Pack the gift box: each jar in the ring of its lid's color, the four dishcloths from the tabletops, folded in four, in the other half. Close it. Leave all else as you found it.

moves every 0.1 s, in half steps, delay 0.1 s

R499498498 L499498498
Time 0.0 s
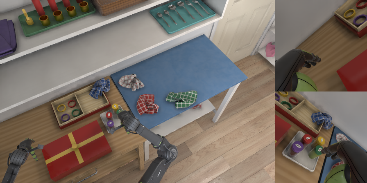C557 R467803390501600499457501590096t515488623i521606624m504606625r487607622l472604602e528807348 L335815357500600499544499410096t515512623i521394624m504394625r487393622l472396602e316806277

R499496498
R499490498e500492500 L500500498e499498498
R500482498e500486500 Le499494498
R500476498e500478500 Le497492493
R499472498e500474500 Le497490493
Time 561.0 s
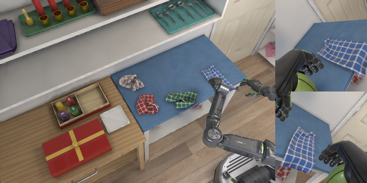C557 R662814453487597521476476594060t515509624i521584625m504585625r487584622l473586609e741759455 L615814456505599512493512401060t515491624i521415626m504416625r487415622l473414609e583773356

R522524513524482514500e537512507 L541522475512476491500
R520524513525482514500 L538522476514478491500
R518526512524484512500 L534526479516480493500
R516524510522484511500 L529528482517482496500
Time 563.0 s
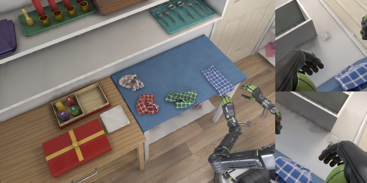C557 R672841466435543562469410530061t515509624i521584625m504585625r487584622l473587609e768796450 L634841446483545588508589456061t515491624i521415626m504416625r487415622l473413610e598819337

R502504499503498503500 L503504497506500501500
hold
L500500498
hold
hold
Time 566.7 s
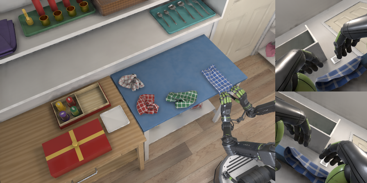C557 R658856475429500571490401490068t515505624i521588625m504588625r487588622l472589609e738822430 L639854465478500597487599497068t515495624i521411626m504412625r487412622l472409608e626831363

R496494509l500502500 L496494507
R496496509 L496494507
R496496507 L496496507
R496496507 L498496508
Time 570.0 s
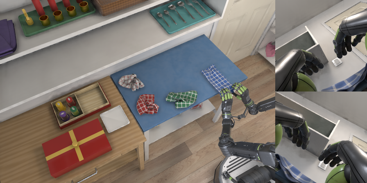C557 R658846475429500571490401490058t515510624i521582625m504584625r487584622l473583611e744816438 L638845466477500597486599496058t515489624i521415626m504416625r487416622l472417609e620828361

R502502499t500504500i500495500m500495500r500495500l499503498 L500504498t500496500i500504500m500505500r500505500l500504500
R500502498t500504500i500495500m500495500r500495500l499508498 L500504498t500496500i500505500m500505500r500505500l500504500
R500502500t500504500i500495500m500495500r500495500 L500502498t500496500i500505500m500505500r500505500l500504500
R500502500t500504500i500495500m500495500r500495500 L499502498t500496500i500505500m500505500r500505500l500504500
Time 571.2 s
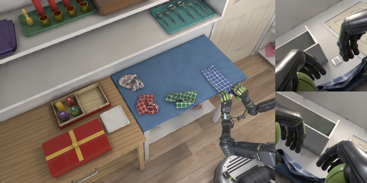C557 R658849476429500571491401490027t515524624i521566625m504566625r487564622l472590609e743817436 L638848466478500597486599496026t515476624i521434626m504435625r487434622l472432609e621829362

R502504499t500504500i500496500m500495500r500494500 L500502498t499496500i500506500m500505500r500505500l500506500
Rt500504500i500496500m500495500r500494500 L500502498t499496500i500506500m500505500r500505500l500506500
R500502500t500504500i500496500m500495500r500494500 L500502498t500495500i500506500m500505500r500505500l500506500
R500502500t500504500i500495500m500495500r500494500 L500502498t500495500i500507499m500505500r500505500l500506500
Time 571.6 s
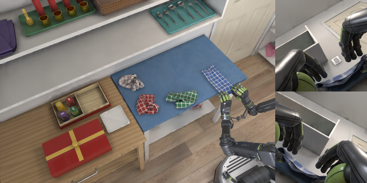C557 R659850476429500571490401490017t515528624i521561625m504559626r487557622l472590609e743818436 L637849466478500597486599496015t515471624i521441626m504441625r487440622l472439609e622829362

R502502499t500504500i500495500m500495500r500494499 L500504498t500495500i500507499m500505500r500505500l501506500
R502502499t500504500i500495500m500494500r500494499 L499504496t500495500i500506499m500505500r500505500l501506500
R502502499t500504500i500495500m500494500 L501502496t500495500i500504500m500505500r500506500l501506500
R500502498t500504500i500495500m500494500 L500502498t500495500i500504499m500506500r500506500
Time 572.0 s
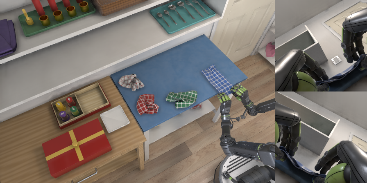C557 R659851476429500571490401490007t515533624i521556625m504553626r487550621l472590609e742819435 L637850466478500597486599496002t515465624i521449625m504447626r487447622l472446610e623829362

Rt500504500i500495500m500495500 Lt500494500m500506500r500505500
Rt500505500i500494499m500496499 Lt500492499m500505499
Rt500506500 Lt500493498i499503499m501503498
Rt500506499 Lt501486496i499507498m501505497
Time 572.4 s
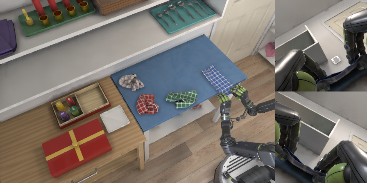C557 R659852476429500571491401490001t515534625i521551626m504549627r488547621l472590609e742819435 L637851466478500597486599496000t515465626i522450625m503450627r487453622l473450610e623829362

Rt500509497i500495498m500495497 Lt501481493i498510496m501507496
Rt501515495i499492497m500494497
Rt501519493i499490496m501493496 Lt502480493i499509496
Lt502480493
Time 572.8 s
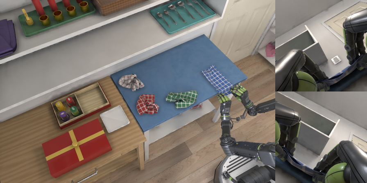C557 R659852476429500571490401490000t515535626i522550625m504550627r488547621l472590609e742819435 L637851466478500597486599496000t515464626i521451625m504451626r487453622l473451610e623829362

L499496498
R502484500498500500500 L499484498499500498500
R500466502497500497500 L500470498497500497500i498508497
R499448506493500496500 L500454498495500497500
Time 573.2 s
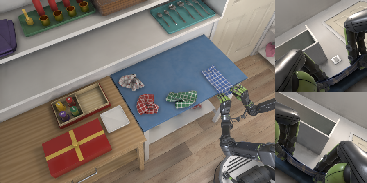C557 R659850476429501571490401491000t516536625i522549625m504550627r488547621l472590609e743818435 L637849466477502597487599495000t516465626i522452625m504453625r487453622l473451610e622829362

R498434508491498496500e535448545 L498440500493500496500
R498426508489498493500e539440546 L497430503489500493500
R498426510486500491500e540440540 L495428505483500492500
R496426509482500490500e541440534 L494428507482500490500
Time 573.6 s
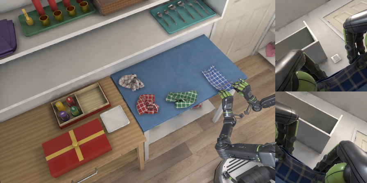C557 R658837478429510570485401499000t516536625i522549625m504550627r488547621l472590609e750808444 L637837466477510597491599488000t515464625i522451625m504453625r487453622l473451610e613826357

R496426509482500490500e538440529 L494428507482500490500
R496426509482498490500e537442525 L494426509482500490500
R496426509482498490500l501500500e532442522 L494426509482500490500
R498424510480500489500e528440519 L494424507482500490500
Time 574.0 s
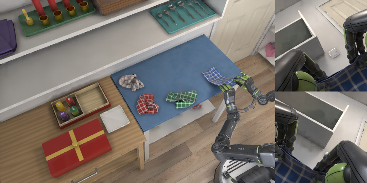C557 R657822480431525567477403513000t516536625i522549625m504550627r488547621l472590609e759795451 L635822468479525594500597474000t515464625i522451625m504453625r487453622l473451610e606821353

R498428508482500490500e525444514 L497428505481500492500
R497426505483500492500e524444512 L497426505483500492500
R499426506485500492500e521448509 L497428505485500492500
R499426504485500492500e517442508 L497428503485500492500
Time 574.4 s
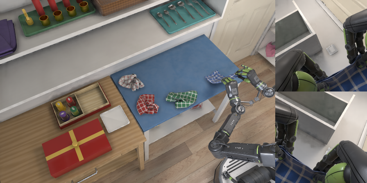C557 R656807482433539563471408526000t516536625i522549625m504550627r488547621l472590609e764783454 L635807470481539590506592462000t515464625i522451625m504453625r487453622l473451610e601816355

R500426502486500491500 L498426501485500492500
R500428500486500491500t501518494 L498426500485500492500e475444527
R500426500487498493500 L500426500486500491500e475440527
R503428497487498493500 L500430498485500492500
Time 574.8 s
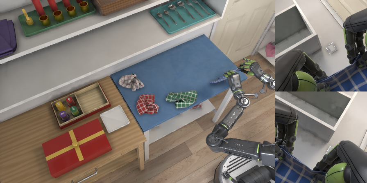C557 R656794483436549559466413534000t516537625i522549625m504549626r488547621l472590609e768770456 L634794471483548586511588453000t515464625i522451625m504453625r487453622l473451610e596805360

R503426495486500491500 L501428494485502492500
R507430489488500491500e506436493 L505430489485502492500
R508432485489500493500e506438491 L508432485487500493500
R508440485489500493500e509446490 L508440483489500495500
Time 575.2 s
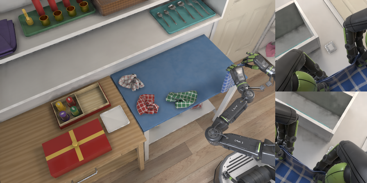C557 R656780481438558553461418542000t516537625i522550626m504549626r488547621l472590609e771757455 L635780470487558581516581444000t515464625i522451625m504453625r487453622l473451610e592794365

R507452487491500496500e507456489 L508450485491500496500
R507464489495500497500 L505462489495500497500
R506474493497500497500 L504474493497500497500
R503484495 L501484496
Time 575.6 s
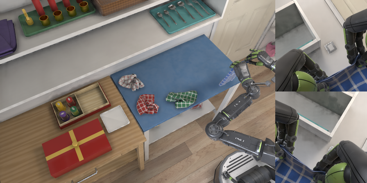C557 R658769479440563549458423548000t516537625i522550626m504549626r488547621l472590609e772748453 L637769467489564576519577439000t515464625i522451625m504453625r487453622l473451610e591786369

hold
R500496498
hold
hold
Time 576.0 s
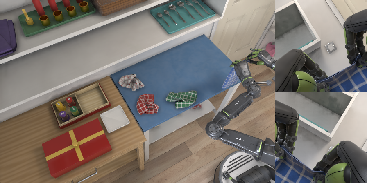C557 R658768478441564549457423548000t516537625i522550626m504549626r488547621l472590609e773746452 L637768467489564576519576438000t515464625i522451625m504453625r487453622l473451610e591785369

B500501500
B501504500
B502510500
B504516500
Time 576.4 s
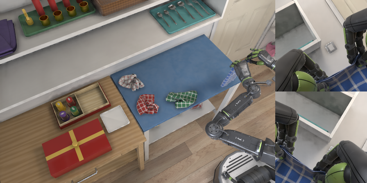C557 R657768478440564549458423548000t516537625i522550626m504549626r488547621l472590609e772746452 L636768467489564576519576438000t515464625i522451625m504453625r487453622l473451610e591785369

B506522500
B507527501
B508532501
B509538501
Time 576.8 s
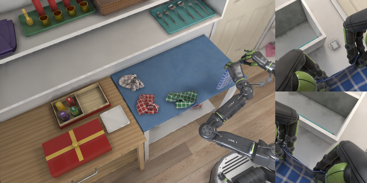C557 R647768476440564549457423548000t516537625i522550626m504549626r488547621l472590609e763746450 L625768465489564576519576438000t515464625i522451625m504453625r487453622l473451610e582785367

B511543501
B512547501
B512550501
B513555501
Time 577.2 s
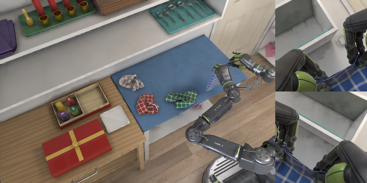C557 R627768472440564549457423548000t516537625i522550626m504549626r488547621l472590609e745746447 L606768460489564576519576438000t515464625i522451625m504453625r487453622l473451610e564785363

B515559501
B516562501
B516564501
B516567501
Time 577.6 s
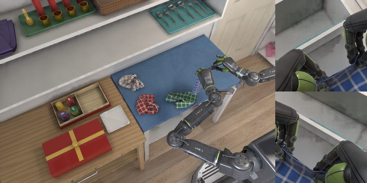C557 R601768466440564549457423548000t516537625i522550626m504549626r488547621l472590609e719746441 L580768454489564576520576438000t515464625i522451625m504453625r487453622l473451610e539785357

B517569501
L497498495500500500500 B517569501
R500498498 B517570502
B517571502
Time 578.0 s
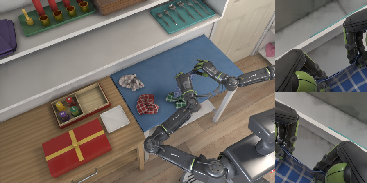C557 R575768460440564548457423548000t516537625i522550626m504549626r488547621l472590609e690746435 L553768448489564576520576438000t515464625i522451625m504453625r487453622l473451610e509785350

B518570501
L501498496 B518569501
B517569501
B516567501
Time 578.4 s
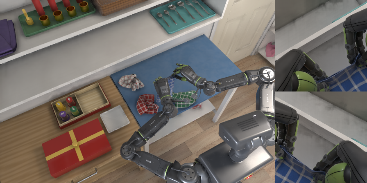C557 R540768452440564548457423548000t516537625i522550626m504549626r488547621l472590609e659746428 L519768440488564576520576438000t515464625i522451625m504453625r487453622l473451610e479785343

B516565501
B515561501
B514558501
B514555501
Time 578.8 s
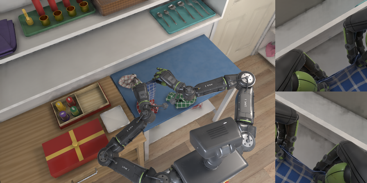C557 R512768445440564548456424547000t516537625i522550626m504549626r488547621l472590609e630746422 L490768433488564576520576438000t515464625i522451625m504453625r487453622l473451610e451785336

B513552501
B512547501
B511543501
B509537501
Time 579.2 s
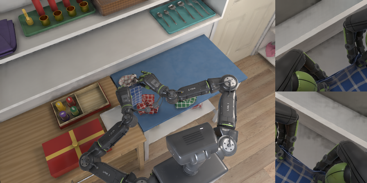C557 R489768440440564548456423547000t516537625i522550626m504549626r488547621l472590609e607746417 L468768428488564576521576439000t515464625i522451625m504453625r487453622l473451610e428785330

B508532501
B507527500
B505522500
B504516500
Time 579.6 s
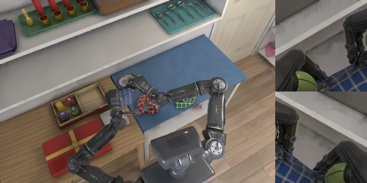C557 R476768437440564548456423547000t516537625i522550626m504549626r488547621l472590609e593746414 L455768425488564576521576439000t515464625i522451625m504453625r487453622l473451610e414785327

B502510500
B501505500
B502507500
B505516500
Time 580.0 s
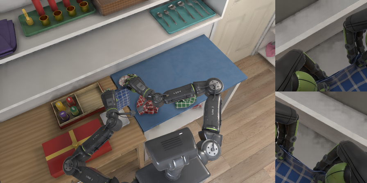C557 R472768436440564548456423547000t516537625i522550626m504549626r488547621l472590609e588746412 L451768424488564576521576439000t515464625i522451625m504453625r487453622l473451610e409785326

B509529500
B512541500
B515551499
B517556499
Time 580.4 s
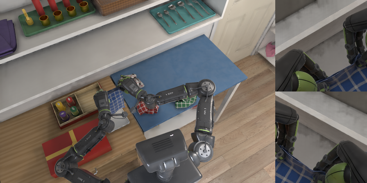C557 R459768434439564548457423547000t516537625i522550626m504549626r488547621l472590609e576746410 L438768421487564575520576438000t515464625i522451625m504453625r487453622l473451610e397785323

B518559499
B517558499
B516555499
B514547499
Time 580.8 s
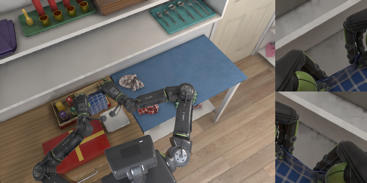C557 R433768429440564548457423548000t516537625i522550626m504549626r488547621l472590609e551746405 L412768417488564576520576438000t515464625i522451625m504453625r487453622l473451610e372785319

B511537500
B508527500
B505514500
L508496500
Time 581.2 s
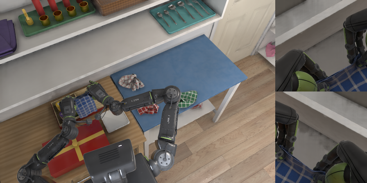C557 R417768426440564548456424547000t516537625i522550626m504549626r488547621l472590609e535746402 L396768414488564576520576438000t515464625i522451625m504453625r487453622l473451610e354785316

hold
hold
hold
hold
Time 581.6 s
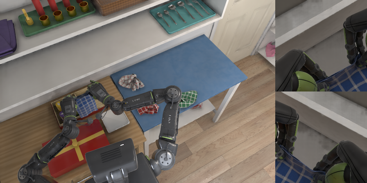C557 R419768426440564548457423548000t516537625i522550626m504549626r488547621l472590609e534746402 L398768414488564576520576438000t515464625i522451625m504453625r487453622l473451610e354785316

hold
hold
hold
R502498499
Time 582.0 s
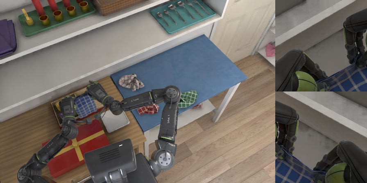C557 R418768426440564548457423548000t516537625i522550626m504549626r488547621l472590609e533746402 L397768414488564576520576438000t515464625i522451625m504453625r487453622l473451610e353785316

hold
hold
hold
hold
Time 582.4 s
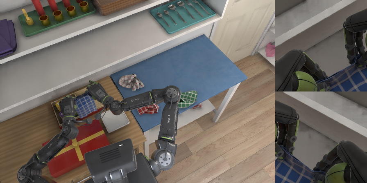C557 R418768426440564548457423548000t516537625i522550626m504549626r488547621l472590609e533746402 L397768414488564576520576438000t515464625i522451625m504453625r487453622l473451610e353785316

hold
hold
hold
L500498498
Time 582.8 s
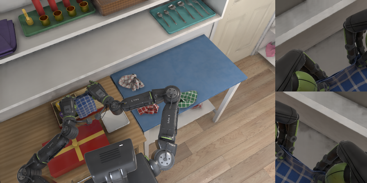C557 R418768426440564548457423548000t516537625i522550626m504549626r488547621l472590609e533746402 L397768414488564576520576438000t515464625i522451625m504453625r487453622l473451610e353785316

hold
hold
R504498507 L503500507
R508502520499500498500 L508502520498500500500
R511506531497502497500 L513506532497500497500
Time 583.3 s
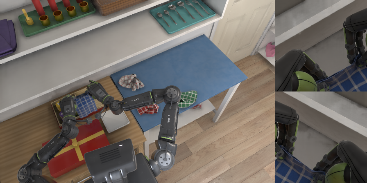C557 R418768427440564548457423547000t516537625i522550626m504549626r488547621l472590609e533747402 L397768415488564576520576438000t515464625i522451625m504453625r487453622l473451610e354785316

R514506536495502497500 L514506536495502497500
R514508538495500497500 L514508538
R514506538495500497500 L514508538497500497500
R512512538495502497500 L512510538495500497500
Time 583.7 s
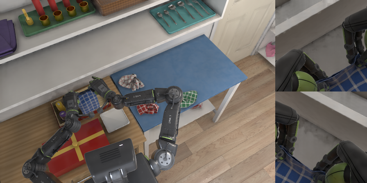C557 R421770436442567546455427551000t516537625i522550626m504549626r488547621l472590609e536747402 L400770424490567573521573436000t515464625i522451625m504453625r487453622l473451610e358785322

R508514537495502497500e500500500 L510514537495500497500
R504522536495500497500e496500501 L504520534495500497500
R501524533493500496500 L501524531495500497500
R498528528493500496500 L498528528493500496500
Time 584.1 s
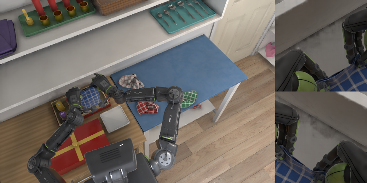C557 R423775444444571543453430554000t516537625i522550626m504549626r488547621l472590609e537748402 L401775432492571570523570432000t515464625i522451625m504453625r487453622l473451610e362785328

R496528526493500496500 L496530526493500496500
R494532525493500496500 L494532525493500496500e508500508
R491532522493500496500 L493532523493500494500
R487532522493500494500 L489530522493500494500
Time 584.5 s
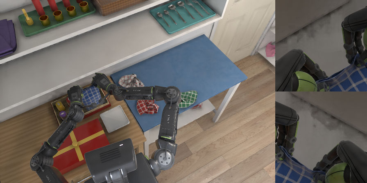C557 R422782450446575539451435558000t516537625i522550626m504549626r488547621l472590609e534749403 L400782438494575566525565428000t515464625i522451625m504453625r487453622l473451610e365786330

R486530524493500494500 L484530523493500496500
R486528525493500496500 L484528525493502496500
R483526527495500497500 L485528527495500497500
R483524529495502497500 L485526527495500497500
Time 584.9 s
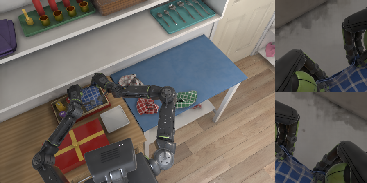C557 R419789456449579534449440562000t516537625i522550626m504549626r488547621l472590609e529751404 L397789444497579562527560425000t515464625i522451625m504453625r487453622l473451610e367787332

R485524529495502497500 L483524529495500497500
R483524527497500497500 L483522529497500497500
R483524527497500497500e460506503 L483524529496500499500
R485524529496500499500e461504501 L485524527496500499500
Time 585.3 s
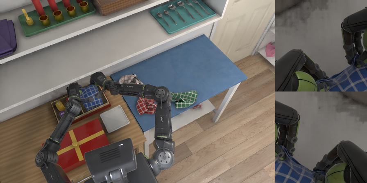C557 R415795463451581531448444564000t516537625i522550626m504549626r488547621l472590609e522752405 L394795451499581559528556423000t515464625i522451625m504453625r487453622l473451610e370787335

R483524529498500500500 L485524527
R483526527498500500500 L483524529499500498500
R485526527498500500500 L485526527
R485526527 L485524527
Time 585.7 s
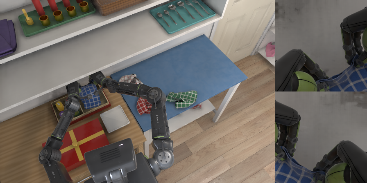C557 R411801470451582529448446565000t516537625i522550626m504549626r488547621l472590609e514754405 L390801458500583556529554421000t515464625i522451625m504453625r487453622l473451610e374787338

R486526525499500498500 L486526525498500500500
R487522522 L487522522
R490514516 L490514516
R494510509500502500500 L494508509
